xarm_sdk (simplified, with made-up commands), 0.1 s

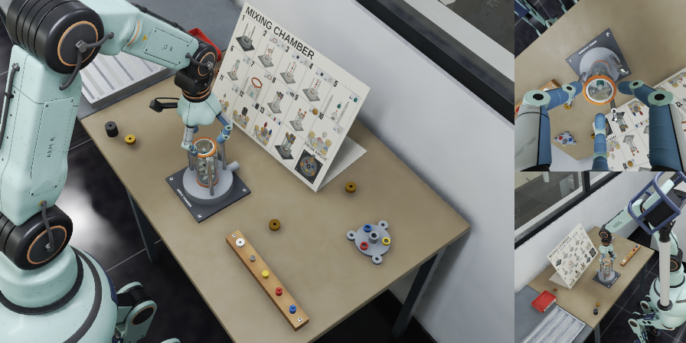R 376 103 186, 0 0 -100, 88 47 0, 60, tips 0 -38 147, 33 19 147, -33 19 146. Base. Camera -9 -684 1235, 33 49 -81, 82 -57 -1
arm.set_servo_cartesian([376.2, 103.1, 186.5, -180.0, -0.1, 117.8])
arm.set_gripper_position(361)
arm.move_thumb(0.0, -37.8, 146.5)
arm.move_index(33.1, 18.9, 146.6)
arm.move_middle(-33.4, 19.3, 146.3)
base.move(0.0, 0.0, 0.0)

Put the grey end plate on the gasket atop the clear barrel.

arm.set_servo_cartesian([383.2, 92.2, 210.5, -180.0, -0.1, 119.3])
arm.set_gripper_position(226)
arm.move_thumb(0.0, -25.8, 146.5)
arm.move_index(23.8, 13.3, 146.6)
arm.move_middle(-24.2, 13.7, 146.3)
base.move(-0.1, -0.2, 0.0)
